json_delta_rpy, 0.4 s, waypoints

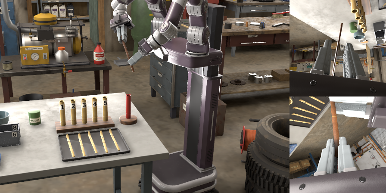R 538 249 1218, 25 72 -65, -69 60 40, 9. L 511 301 1123, 58 -43 -69, 70 70 15, 25. Camera 1252 1789 1584, -45 -82 -36, -88 47 2

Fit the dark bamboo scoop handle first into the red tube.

{"right": {"position": {"x": -0.1, "y": -0.7, "z": -0.2}, "rotation": {"roll": 0.1, "pitch": -0.1, "yaw": 0.0}, "grip": 0.00}, "left": {"position": {"x": -12.2, "y": 11.3, "z": 5.5}, "rotation": {"roll": -0.1, "pitch": -0.2, "yaw": -0.1}, "grip": 0.63}}
